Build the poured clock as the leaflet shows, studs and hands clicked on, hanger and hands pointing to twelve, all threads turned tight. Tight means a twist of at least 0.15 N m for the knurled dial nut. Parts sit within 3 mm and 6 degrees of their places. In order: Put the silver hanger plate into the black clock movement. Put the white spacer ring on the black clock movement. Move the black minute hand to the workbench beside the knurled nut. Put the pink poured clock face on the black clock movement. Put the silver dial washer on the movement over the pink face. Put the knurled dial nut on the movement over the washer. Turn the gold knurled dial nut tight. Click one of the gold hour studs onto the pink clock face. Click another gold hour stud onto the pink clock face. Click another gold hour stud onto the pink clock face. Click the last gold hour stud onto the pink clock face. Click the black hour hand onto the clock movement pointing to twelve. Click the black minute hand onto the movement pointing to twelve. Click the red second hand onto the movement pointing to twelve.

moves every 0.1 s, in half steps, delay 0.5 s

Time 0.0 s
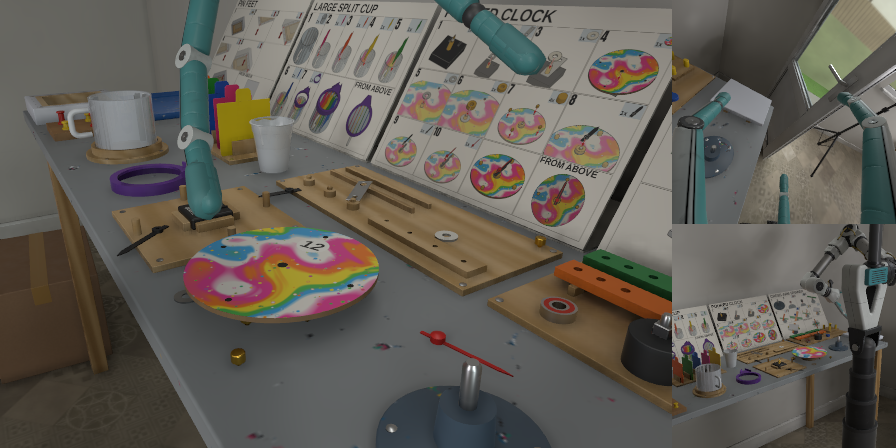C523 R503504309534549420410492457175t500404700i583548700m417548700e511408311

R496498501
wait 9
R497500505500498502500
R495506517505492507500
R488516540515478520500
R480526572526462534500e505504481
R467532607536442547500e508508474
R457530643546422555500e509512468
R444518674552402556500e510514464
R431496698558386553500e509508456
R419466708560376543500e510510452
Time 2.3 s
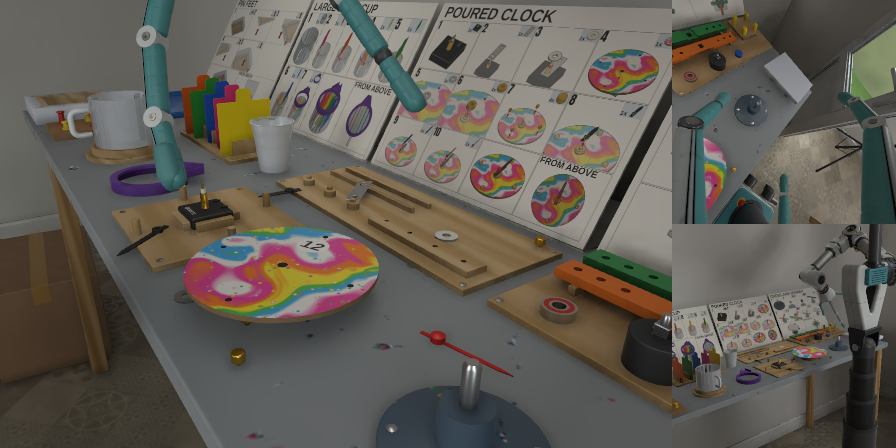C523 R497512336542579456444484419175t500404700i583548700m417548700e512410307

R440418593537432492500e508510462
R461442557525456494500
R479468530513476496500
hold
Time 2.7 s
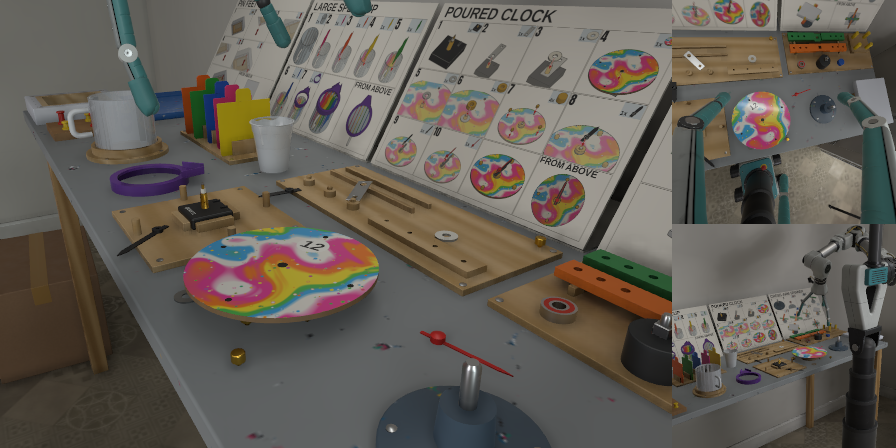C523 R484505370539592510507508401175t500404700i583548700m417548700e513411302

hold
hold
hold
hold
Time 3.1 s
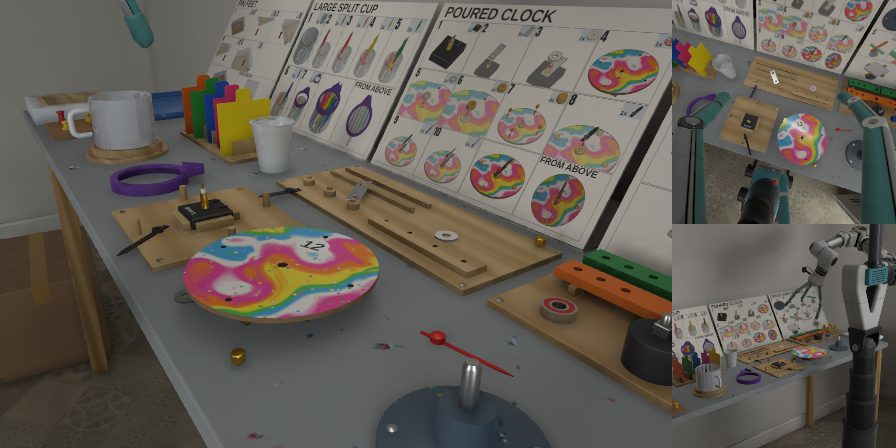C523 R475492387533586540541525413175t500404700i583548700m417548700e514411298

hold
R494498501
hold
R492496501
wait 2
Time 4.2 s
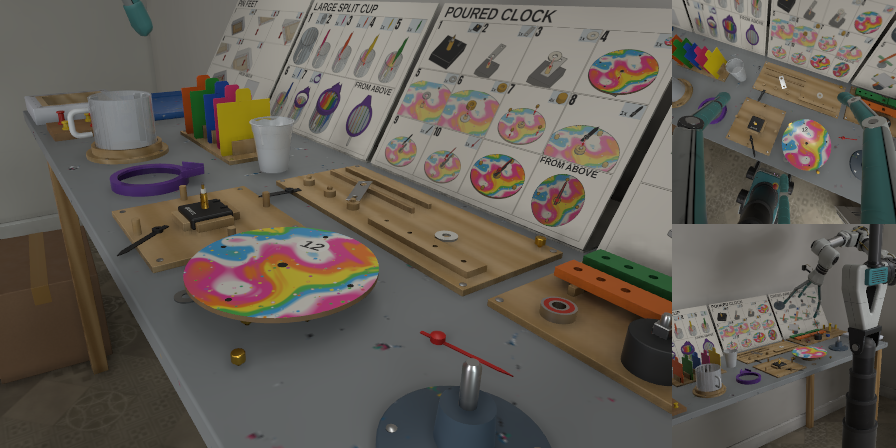C523 R474491388532585542544526414175t500404700i583548700m417548700e514411298

R539552564498516511500t500512500i490494500m510494500
R552566583498522514500t500511500i491494500m509494500
R560574593497526517500t500511500i490494500m509495500
R563578597497528519500t500511500i490495500m510495500e508560558
R565580599497532519500t500511500i490495500m510495500
R565582599497534519500t500511500i490495500m510494500
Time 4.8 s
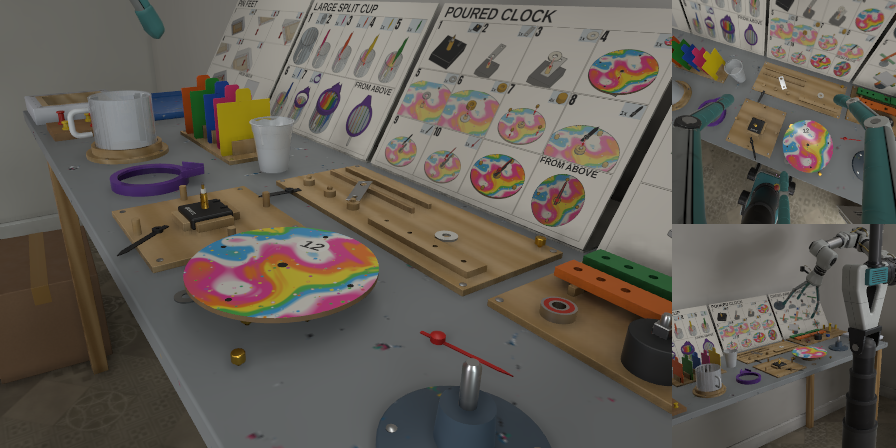C523 R477495392531586541540527413159t500414700i574543700m426543700e515414301

R565582601497536519500t500511500i490494500m509494500
R567582600497536517500t500511500i490494500m510494500
R567580600495536517500t500511500i490494500m510494500
R565580601495536517500t500511500i490494500m510494500
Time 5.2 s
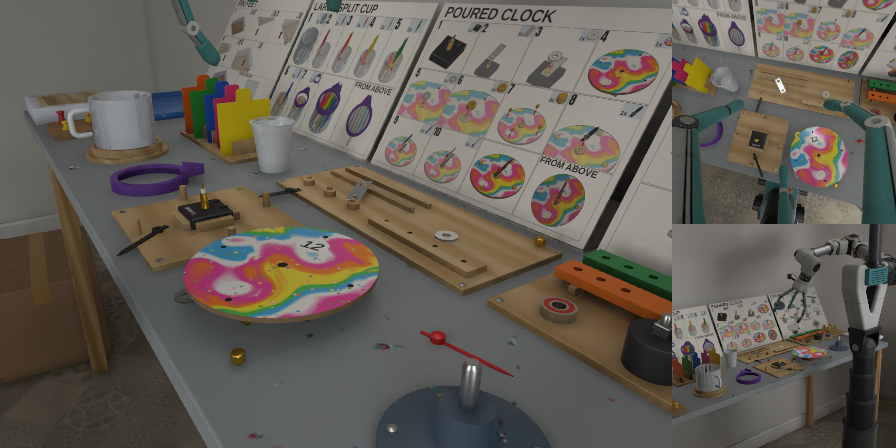C523 R487507406528590534525528407129t500429700i561536700m439536700e516423311

R565582599495538517500t500512500i490494500m510494500
R563588597494538515500t500512493i490494493m510494494
R557596590494538513500t500512481i490494482m511494483
R552604583494536513500t500512470i490494471m510494473
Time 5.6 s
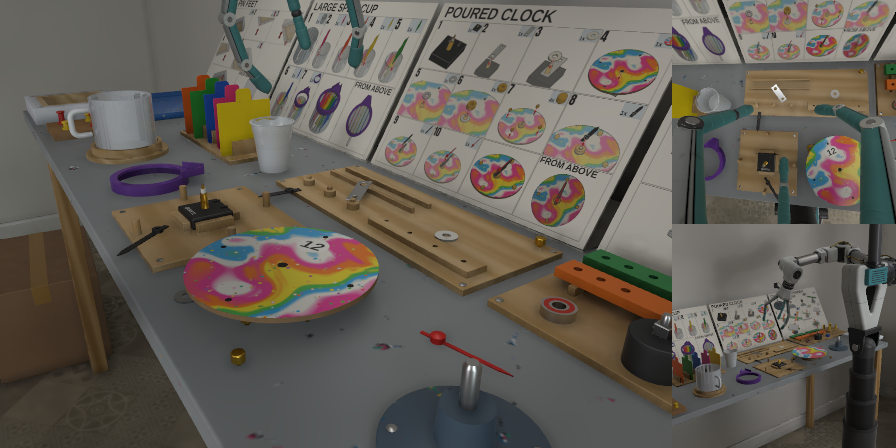C523 R496518419525593528506527404103t500443700i550529700m450529700e516431320

R542614570496534511500t500511478i491495477m509495476
R534622555495532509500t500511489i491495488m508495486
R523622539495530507500t500500499i500500499m500501500
R512616524497526505500t500508496i491494495m509495495
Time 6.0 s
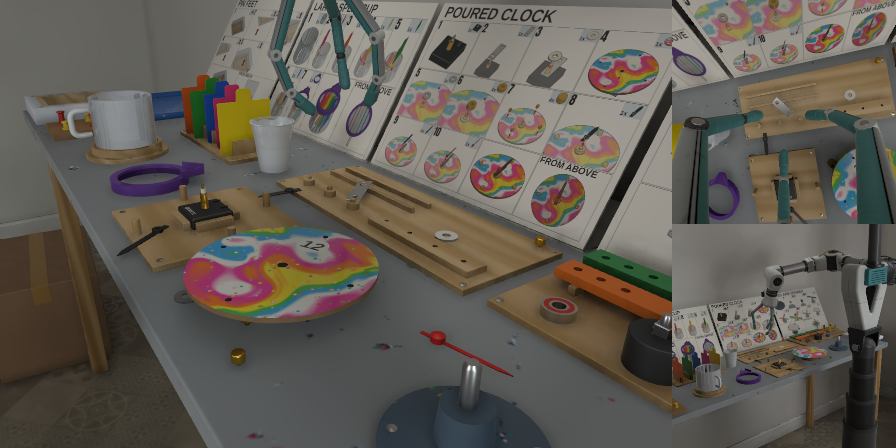C523 R507534435520596518482522404063t500462690i533519691m467519691e510445337

R506598513498518502500t500504499i496498499m505498498
R501578504t500507497i493496496m508495495
R498548502500504500500t500499502i501501502m499500502
R498524500500502500500
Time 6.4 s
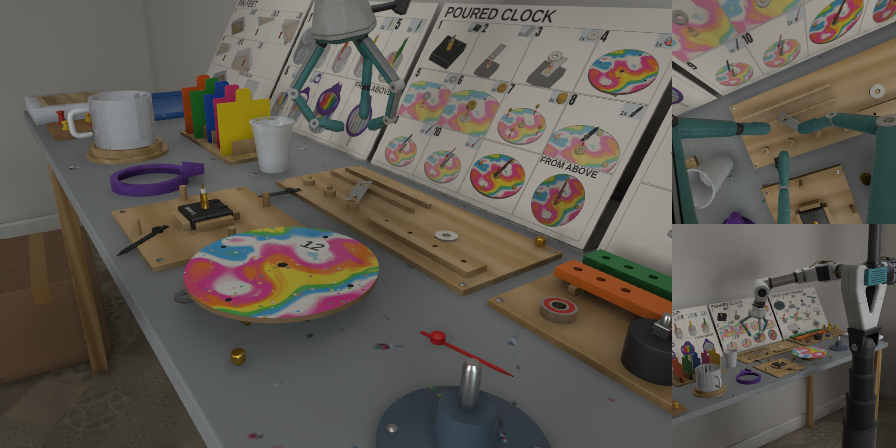C523 R514552444516598511464517408039t500475668i522513668m477513669e502458350

hold
hold
hold
hold
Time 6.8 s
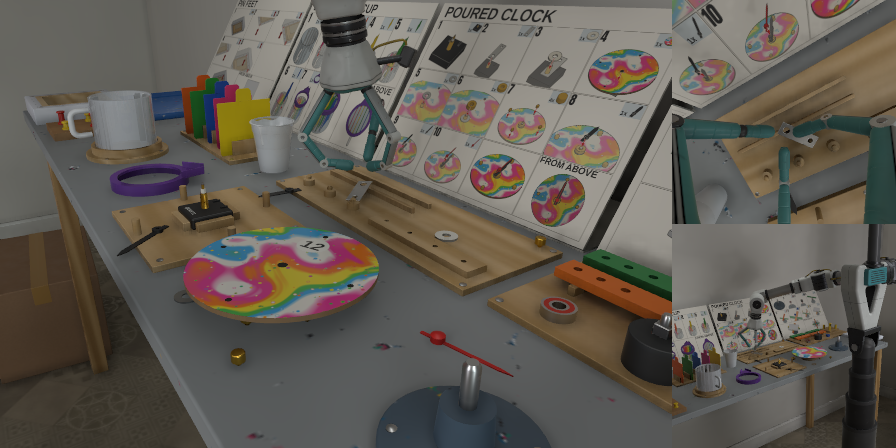C523 R515566445516598509456515411025t500480666i516509665m484509665e497466354

R496504499
R495512497
R495518495
R497518496
R497516496
R498514498
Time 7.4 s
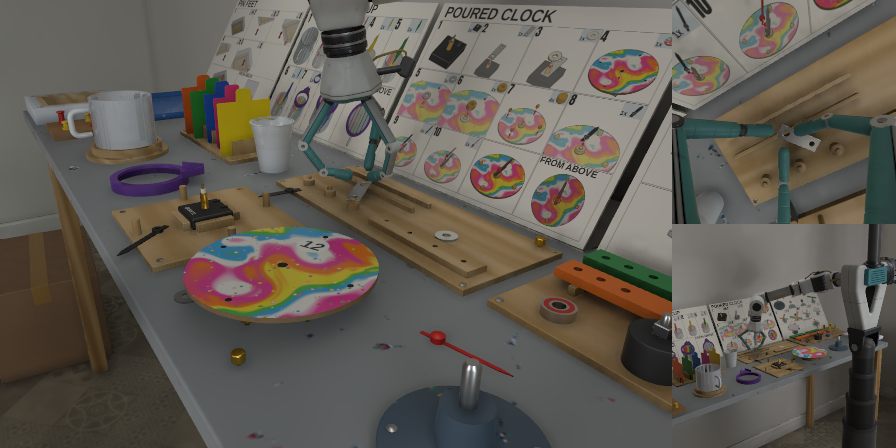C523 R515567446515598509456515411030t500478668i518511667m482510668e496467355

hold
hold
hold
Rt500503500i498499501m503499500
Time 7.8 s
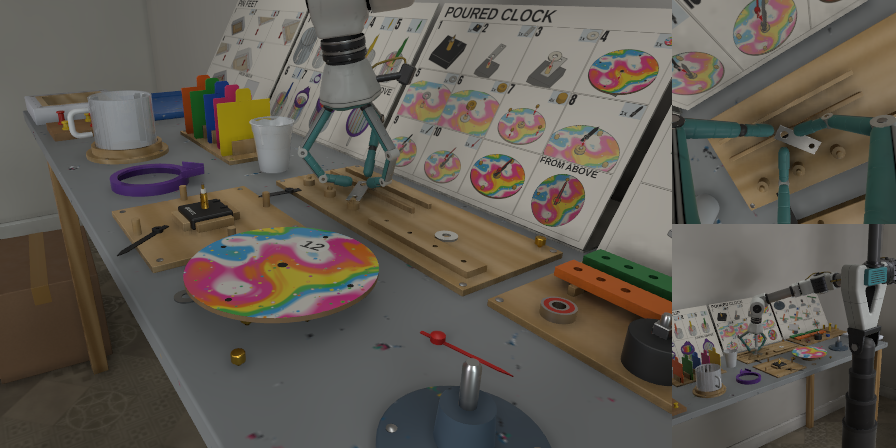C523 R514570445515598509456515411030t500478668i518511667m482510668e496469355

R496500501t500505500i497498501m504498500
Rt500505500m504498500
R496498501t500505500i501501501m500499500
Rt500501499i498500500m502499499
Rt500502498i495498498m505497497
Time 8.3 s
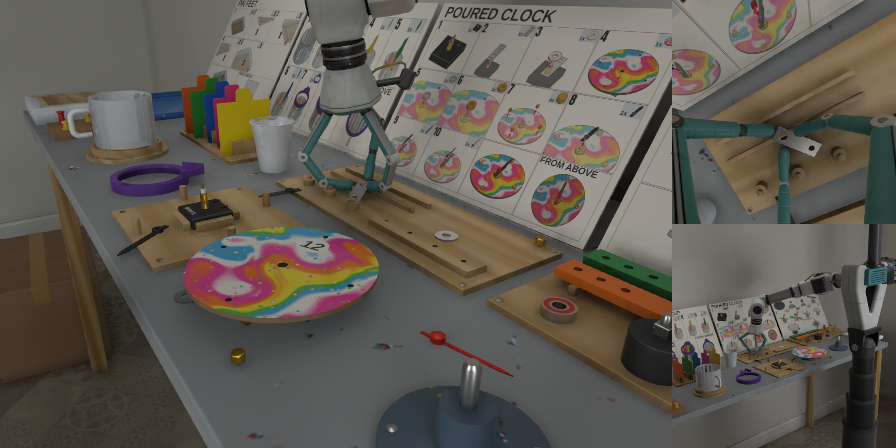C523 R515571445516598509456515411030t500479668i518510666m482510668e495469355

Rm506498497
Rt500503498m505498498
Rt500502499
Ri495498499
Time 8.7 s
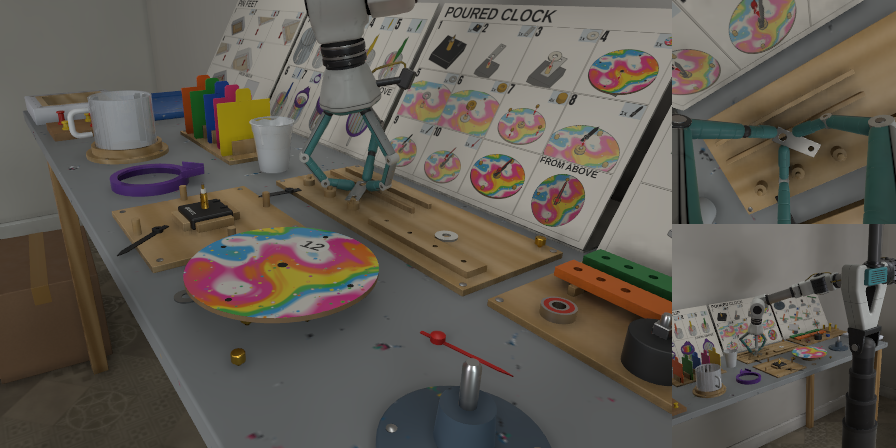C523 R514571445516598509456515411023t500484668i517509667m484509668e495469355

hold
hold
R496476499500492500500
R489454496496480499500i495498498
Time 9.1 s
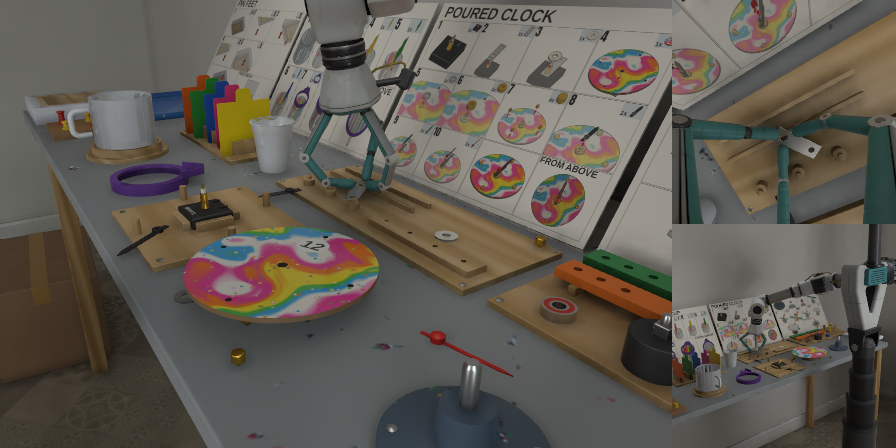C523 R514571445515598509456515411020t500487665i517509666m485507667e495469355

R469434485491448497500
R447426472485416496500
R425438462481390497500
R414454456480378499500
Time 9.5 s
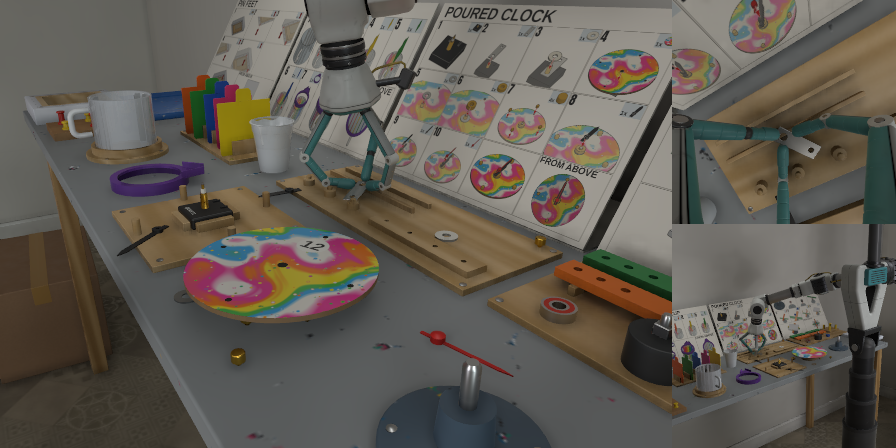C523 R514571445515598509456515411020t500487665i517509667m485507667e495469355

R409472452478372500500
R409484452480372499500
R409492452482370501500
R409496452482370501500
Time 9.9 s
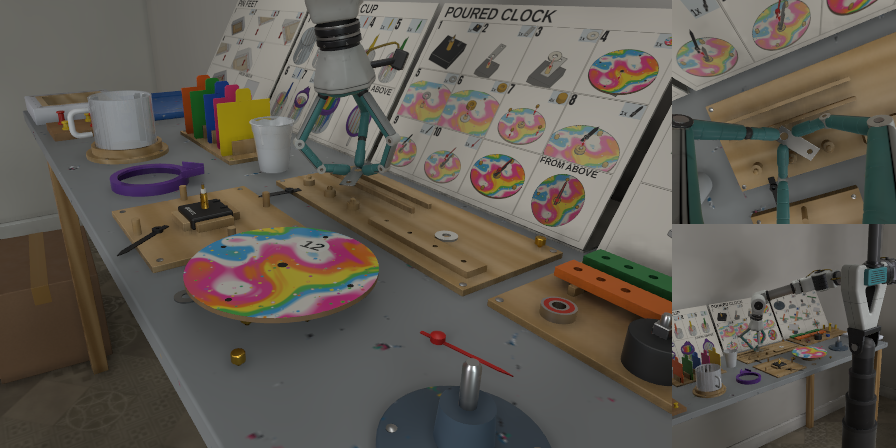C523 R510562443514599509482511402019t500487665i517508667m486507667e500462351

R409496454484370503500
R409498454484368503500
R407498453487368504500
R405500451488370504500
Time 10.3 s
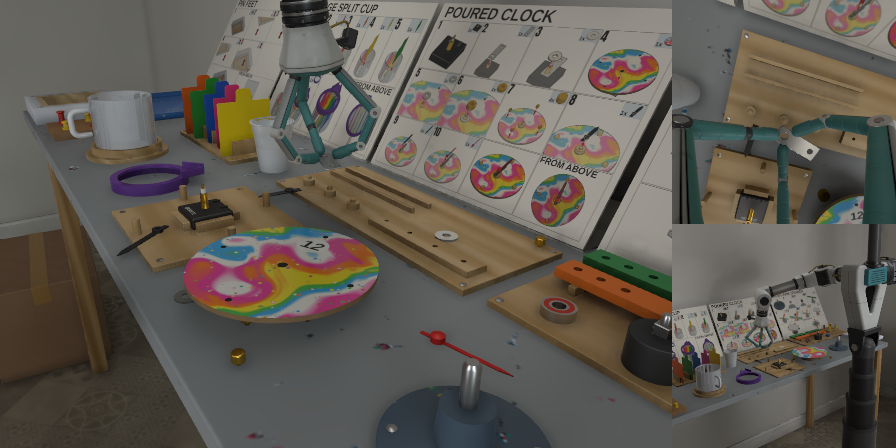C523 R496558436510599506547501412019t500487665i517508667m486507667e504459347

R400500450491374506500
R400500450493382505500
R412502456493402505500
R429506465495428505500
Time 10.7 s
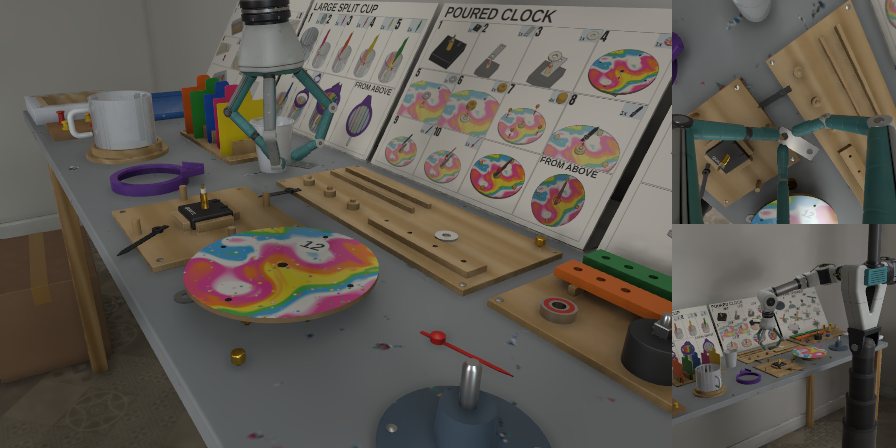C523 R482557428506600504593496462019t500487665i517508667m486507667e505458345

R454506477496458503500
R474504488498480502500
hold
hold
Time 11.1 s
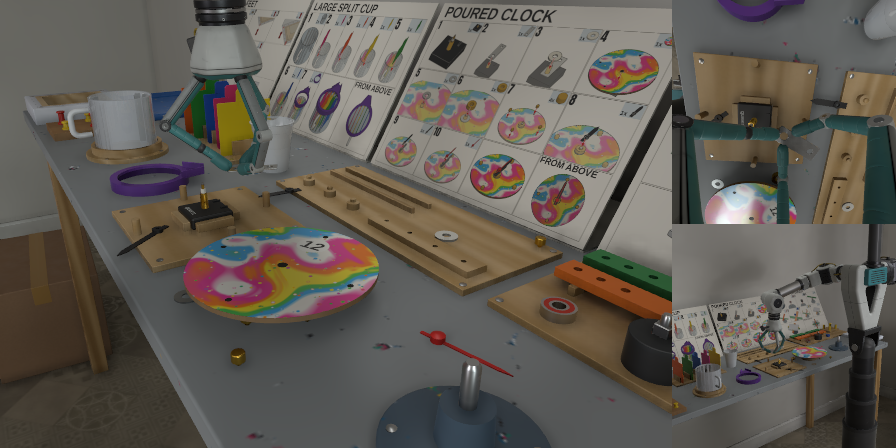C523 R469558422503600502598497520019t500487665i517508667m486507667e505458345

hold
hold
R500500500500494500500
R500502498500482500500
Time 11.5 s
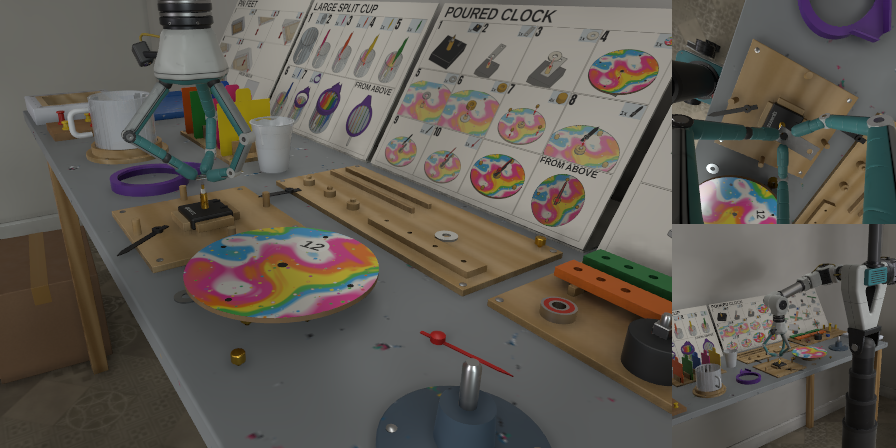C523 R460559417500600500587499550019t500487665i517508667m486507667e505458346

R502506498498478500500
R500510498498482500500
R498512500
R498514500500496500500
R498514500
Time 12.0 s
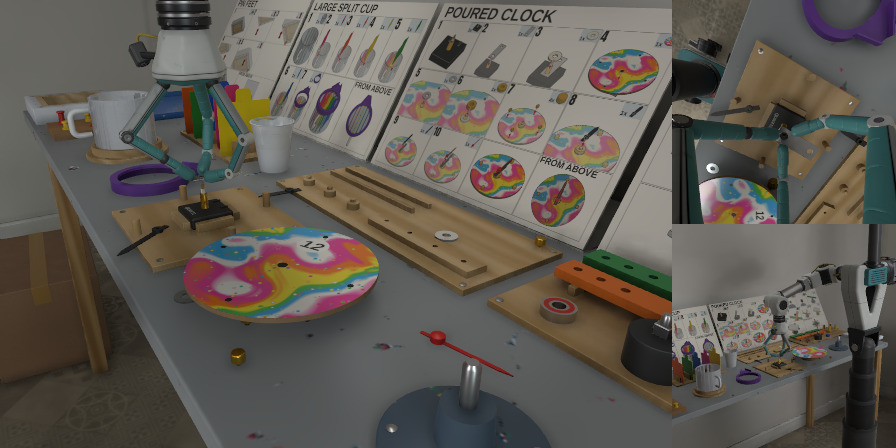C523 R460559417500600500586500551019t500487665i517508667m486507667e505458345

R498514500
R498514500
R496514501
R496514501
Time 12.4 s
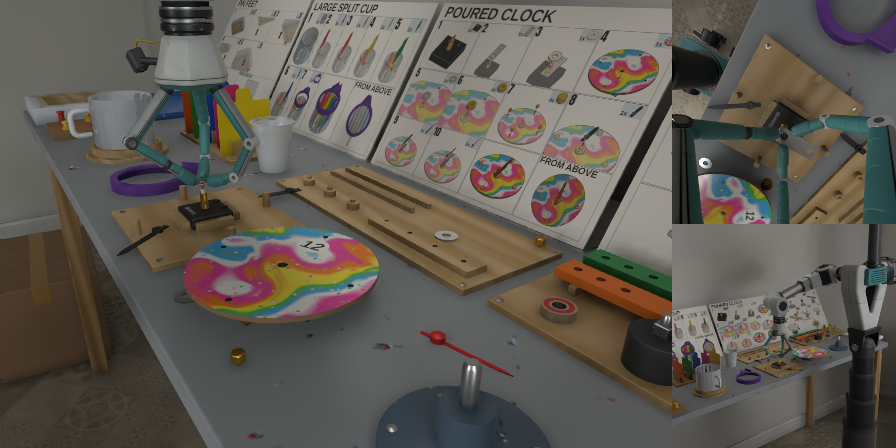C523 R460561417500600500581501559019t500487665i517508667m486507667e504460346

R496514501
R498514500
R498514500
R498514500
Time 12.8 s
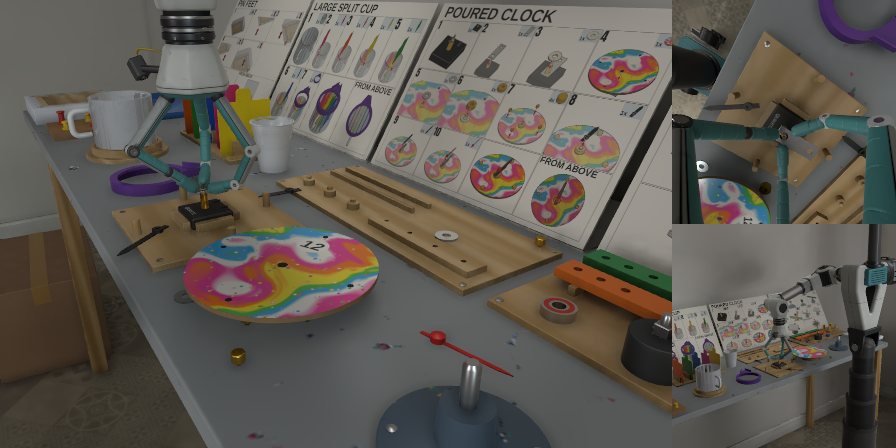C523 R461563417500600500581500559019t500487665i517508667m486507667e504461345

R498514500
R498514500
R498514500
hold
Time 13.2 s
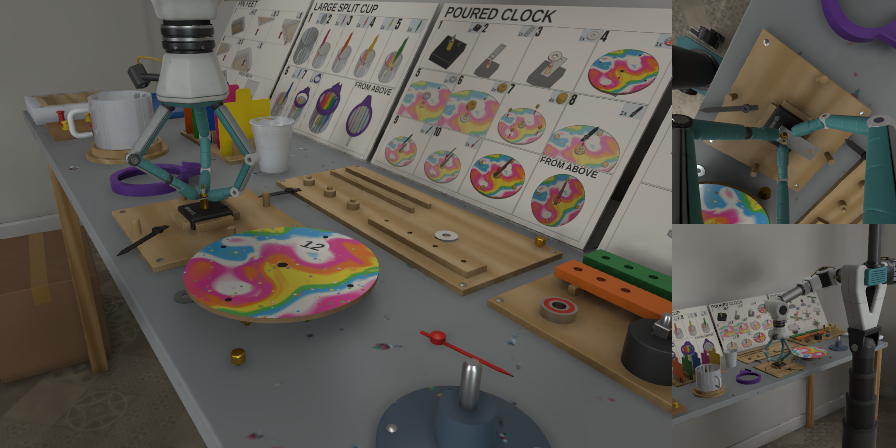C523 R460566417500600500581500559019t500487665i517508667m486507667e504462346

R498506500
Rt500501500
Ri495499499m505499498
hold
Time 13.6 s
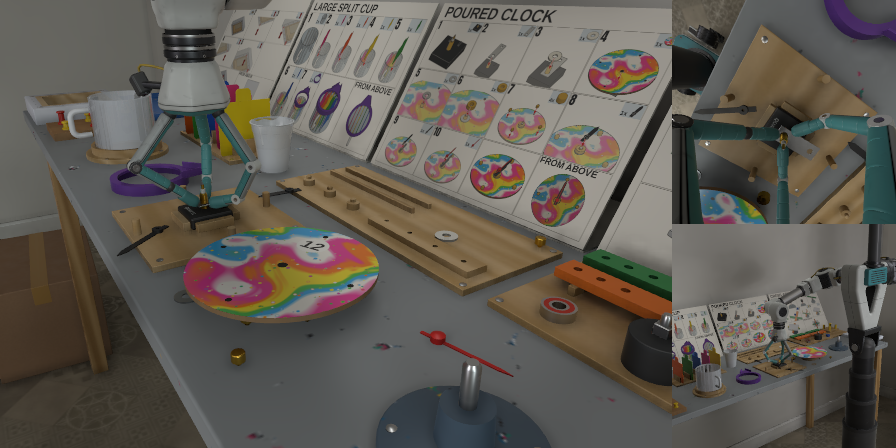C523 R461568417500600500581500559019t500487665i517508667m486507667e503464346

hold
Ri498499500m503499500
Rt500500499i499500500m501500500
Rt500499500i501500500m499501500
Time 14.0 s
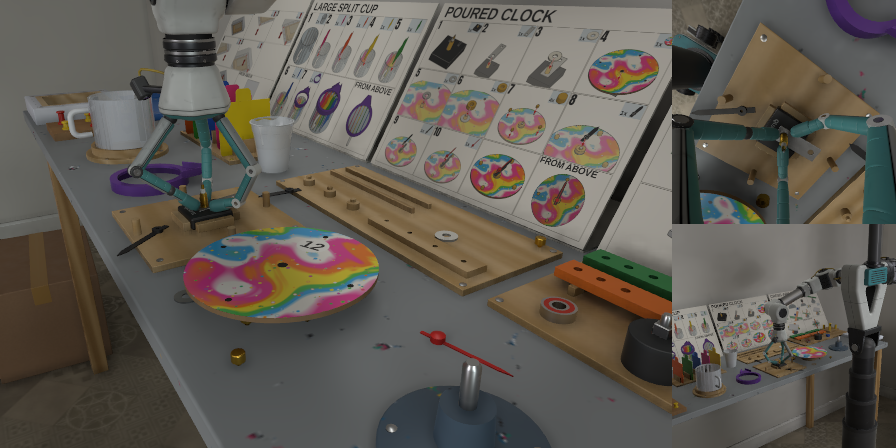C523 R461569417500600500581500559018t500487666i516508666m486507666e503464346

Rt500498500i502501500m498501500
Rt500497501m498502500
Rt500496500i503502500m497502500
Rt500497500i502501500m497502500
Ri499500500m497501500
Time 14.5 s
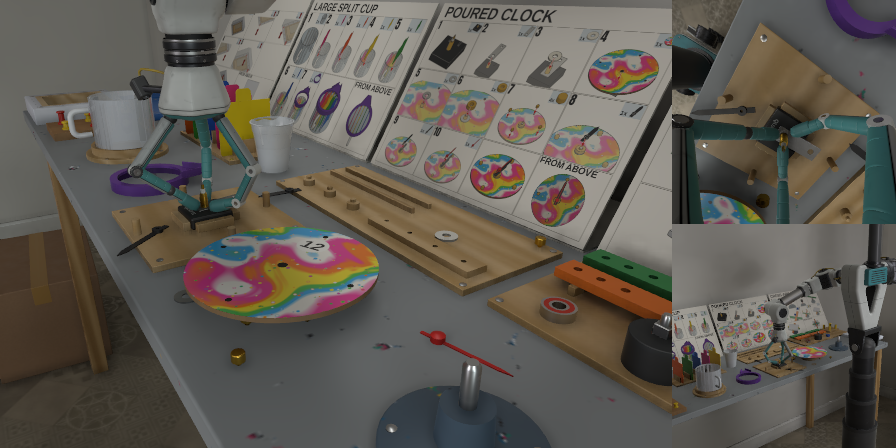C523 R461569417500600500581500559018t500487665i516508666m486507667e503464346

hold
hold
R496498501t500502502i497500501m504500501
Ri497499502
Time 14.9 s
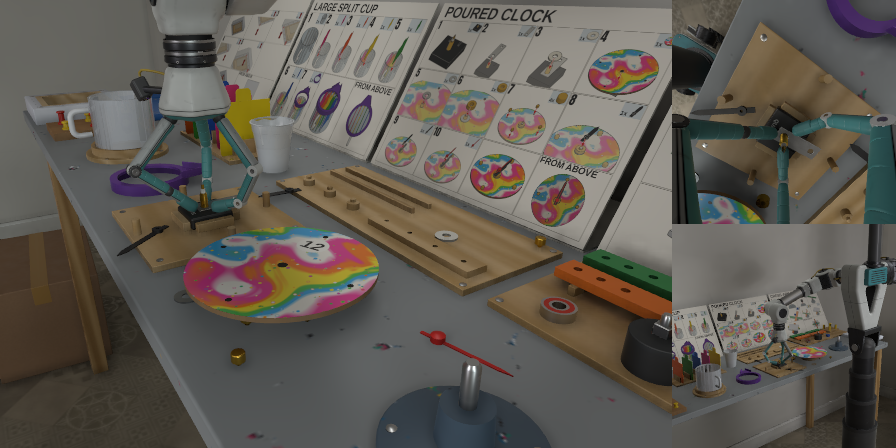C523 R461569417500600500581500559027t500482665i519509666m482509666e503464346

Rt500503502i497499501m504499501
R498500502t500504501i500501500m500501500
Rt500504501
Rt500500499i497499499m503499499
Rt500501499i495496498m505496498
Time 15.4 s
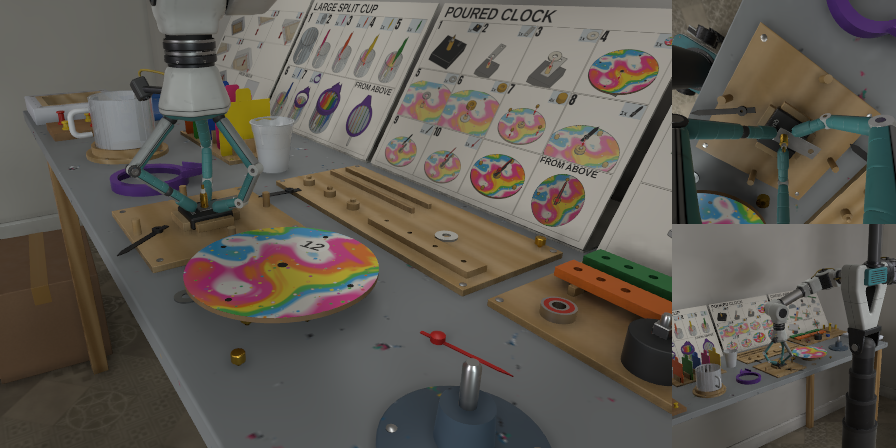C523 R460569417500600500581500559023t500484666i516509667m484509667e503464346

hold
hold
R496500501500504500500m505498498
R496500499500508500500
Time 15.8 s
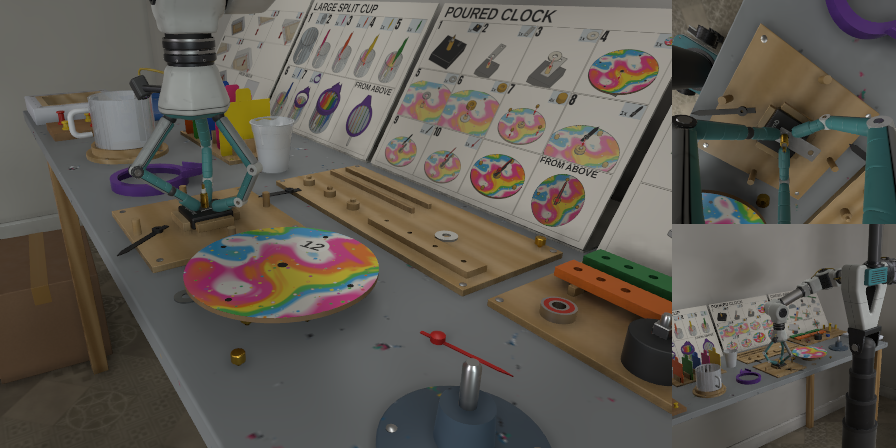C523 R460569417500600500581500559020t500488667i516510667m484510667e503464346

hold
R496500501500506500500
R498500500
hold
hold
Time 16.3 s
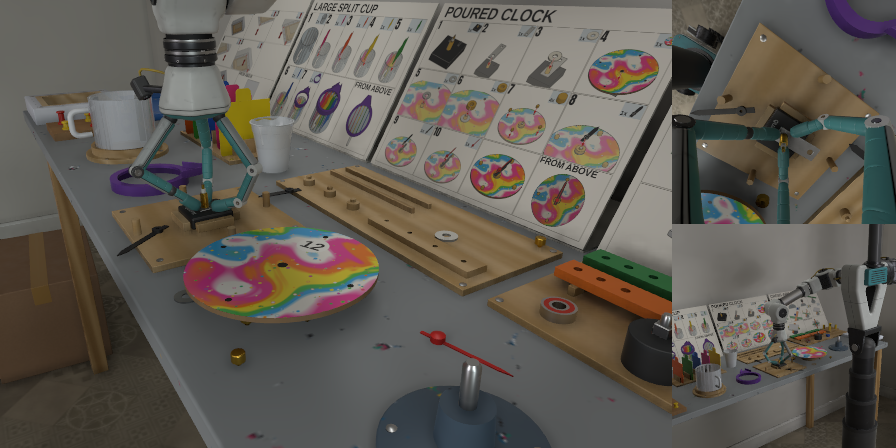C523 R461569417500600500581500558019t500488666i515508667m484508667e503464346

R498500500500504498500
R498500500500506498500
hold
hold
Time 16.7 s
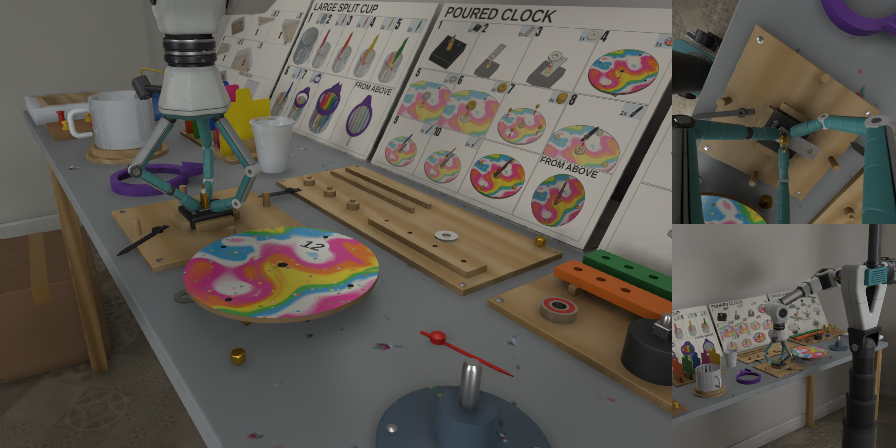C523 R460569417499600500583501556019t500487666i515507667m485508667e503464346

hold
Ri495499498
hold
hold
Rt500501500i497499499m502499499
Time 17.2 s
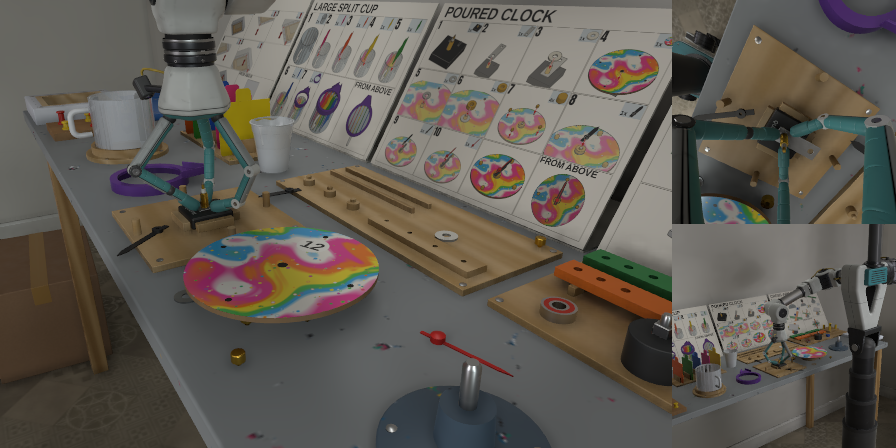C523 R460569417500600500584500554019t500487666i515507667m485508667e503464346

Rt500499500i500499500m501500500
Ri501500500m499501500
Rt500498500i502501500m498501500
Rt500497500i503502500m497502500
Rt500496500i503502500m497502500
Rt500496500i504503500m496502500
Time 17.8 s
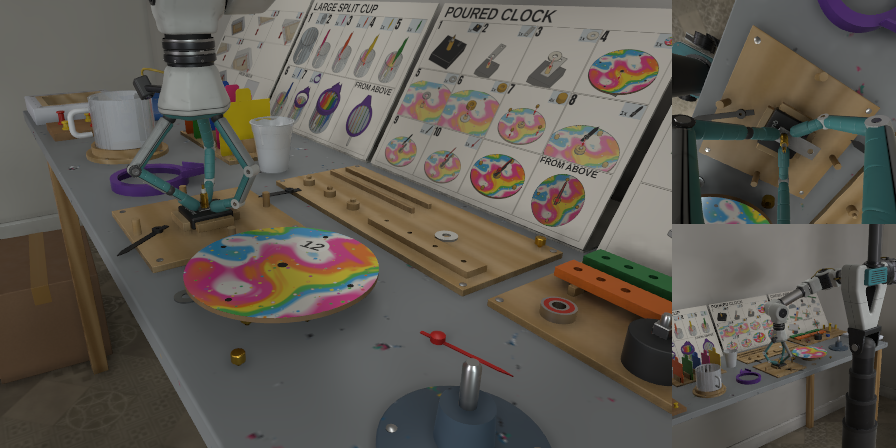C523 R460569417500600500585500553019t500488666i515508667m485508667e503464346

Rt500497501i503502501
Rt500498501
Rm499501501
Rm501500501
